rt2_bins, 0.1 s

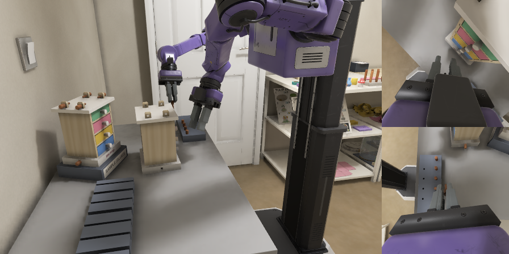R 449 -158 133, -2 60 -80, 98 18 11, 11. L 394 135 117, 38 33 -86, 66 -75 0, 24. Base. Camera 520 936 428, -12 -92 -36, -99 14 -3

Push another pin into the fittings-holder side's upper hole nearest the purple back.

0 138 137 133 143 131 127 229 128 128 128 128 128 128 189 128 128 128
